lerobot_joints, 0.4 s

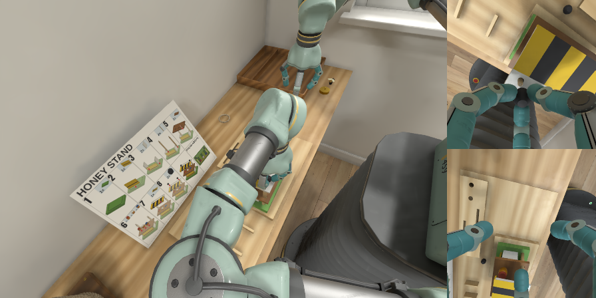R joints 115 45 -109 109 -105 102 45, 465 -230 283, 0 0 -100, -96 28 0, 69, tips 0 -42 147, 37 22 146, -37 21 147. L joints 95 29 -90 118 -120 110 26, 411 88 227, 0 0 -100, 89 -46 0, 13, tips 0 15 146, 12 -7 146, -13 -7 146. Torso joints 365. Base. Camera 328 350 728, 39 -46 -80, -84 -54 -10
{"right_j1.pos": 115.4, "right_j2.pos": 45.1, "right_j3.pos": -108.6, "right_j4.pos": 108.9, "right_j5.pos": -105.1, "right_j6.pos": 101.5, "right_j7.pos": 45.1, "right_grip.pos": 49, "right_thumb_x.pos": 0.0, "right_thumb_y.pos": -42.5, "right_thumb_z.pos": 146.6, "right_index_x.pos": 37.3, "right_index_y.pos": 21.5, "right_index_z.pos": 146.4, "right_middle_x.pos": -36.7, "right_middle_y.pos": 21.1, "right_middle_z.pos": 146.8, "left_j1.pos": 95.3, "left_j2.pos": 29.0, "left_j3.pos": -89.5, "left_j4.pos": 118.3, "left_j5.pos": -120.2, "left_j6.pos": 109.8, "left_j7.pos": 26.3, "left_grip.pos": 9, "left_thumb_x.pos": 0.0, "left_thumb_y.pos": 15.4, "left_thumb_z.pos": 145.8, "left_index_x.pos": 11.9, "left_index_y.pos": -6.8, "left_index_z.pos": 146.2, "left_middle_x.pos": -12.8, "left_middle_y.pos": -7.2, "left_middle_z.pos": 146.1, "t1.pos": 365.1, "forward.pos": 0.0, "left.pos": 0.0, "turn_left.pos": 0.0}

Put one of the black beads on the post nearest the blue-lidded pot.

{"right_j1.pos": 115.4, "right_j2.pos": 45.1, "right_j3.pos": -108.6, "right_j4.pos": 108.9, "right_j5.pos": -105.1, "right_j6.pos": 101.5, "right_j7.pos": 45.1, "right_grip.pos": 49, "right_thumb_x.pos": 0.0, "right_thumb_y.pos": -42.8, "right_thumb_z.pos": 146.6, "right_index_x.pos": 37.6, "right_index_y.pos": 21.8, "right_index_z.pos": 146.5, "right_middle_x.pos": -37.4, "right_middle_y.pos": 21.3, "right_middle_z.pos": 146.5, "left_j1.pos": 95.2, "left_j2.pos": 29.2, "left_j3.pos": -89.6, "left_j4.pos": 118.4, "left_j5.pos": -120.3, "left_j6.pos": 109.7, "left_j7.pos": 26.2, "left_grip.pos": 0, "left_thumb_x.pos": 0.0, "left_thumb_y.pos": 5.8, "left_thumb_z.pos": 141.3, "left_index_x.pos": -1.0, "left_index_y.pos": 0.4, "left_index_z.pos": 139.2, "left_middle_x.pos": -0.8, "left_middle_y.pos": 0.9, "left_middle_z.pos": 139.1, "t1.pos": 365.1, "forward.pos": 0.0, "left.pos": 0.0, "turn_left.pos": 0.0}
